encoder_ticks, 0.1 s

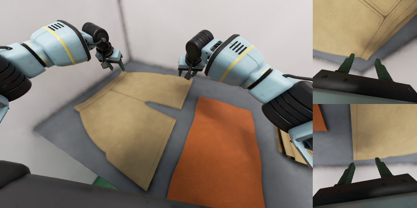R joints 118 11 -76 61 58 -79 47, 738 -82 916, 50 0 -86, -2 100 -1, 60. L joints 128 35 -94 60 -97 70 -152, 743 317 916, 42 1 -91, -1 100 1, 60. Torso joints 332. Base. Head 8 48. Camera 217 11 1230, 66 9 -74, 14 -99 0
3396,2177,1182,2740,2707,1147,2582,60,3508,2445,976,2733,946,2844,316,60,332,0,0,2048,2140,2594

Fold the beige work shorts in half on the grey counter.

3397,2181,1182,2751,2706,1143,2588,60,3511,2451,976,2745,944,2845,322,60,332,41,-6,2048,2141,2594
